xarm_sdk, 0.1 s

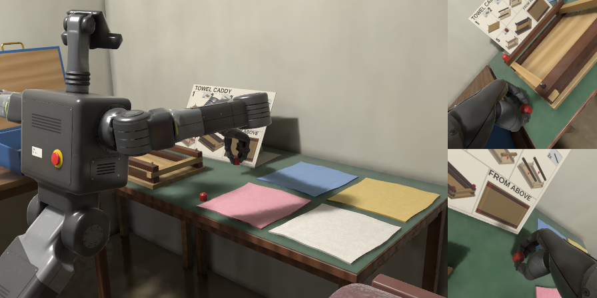R 592 -112 821, 0 0 -100, 97 -26 0, 14, tips 16 32 124, 24 63 125, 5 60 124, -10 42 57, -22 41 51. L 371 428 818, 0 0 -100, -94 35 0, 14, tips 15 -31 124, 24 -60 126, 5 -60 125, -10 -42 56, -22 -41 51. Base. Camera -674 -1133 1349, 73 62 -29, 64 -77 -3
right.set_servo_cartesian([592.0, -111.9, 821.1, -180.0, -0.2, 74.9])
right.set_gripper_position(125)
right.move_thumb(15.7, 32.4, 123.8)
right.move_index(23.5, 63.2, 125.3)
right.move_middle(4.9, 59.9, 124.4)
right.move_ring(-10.3, 41.6, 56.6)
right.move_little(-21.6, 41.4, 51.4)
left.set_servo_cartesian([371.2, 427.7, 818.2, 180.0, 0.1, -110.3])
left.set_gripper_position(126)
left.move_thumb(15.2, -30.8, 124.2)
left.move_index(24.3, -60.3, 125.7)
left.move_middle(5.0, -59.8, 125.3)
left.move_ring(-9.8, -42.3, 56.0)
left.move_little(-21.8, -41.3, 51.0)
base.move(0.0, 0.0, 0.0)

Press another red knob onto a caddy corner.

right.set_servo_cartesian([588.1, -103.4, 847.0, -179.9, -0.1, 74.9])
right.set_gripper_position(3)
right.move_thumb(17.8, 58.1, 113.0)
right.move_index(21.1, 47.2, 119.3)
right.move_middle(5.1, 48.2, 119.1)
right.move_ring(-10.5, 41.7, 56.6)
right.move_little(-21.2, 41.4, 51.2)
left.set_servo_cartesian([371.6, 427.7, 843.8, 179.9, 0.0, -112.8])
left.set_gripper_position(3)
left.move_thumb(18.2, -59.8, 112.2)
left.move_index(20.7, -44.0, 119.0)
left.move_middle(4.9, -46.8, 118.3)
left.move_ring(-10.8, -43.0, 55.2)
left.move_little(-21.1, -40.5, 51.8)
base.move(-0.1, 0.0, 0.0)
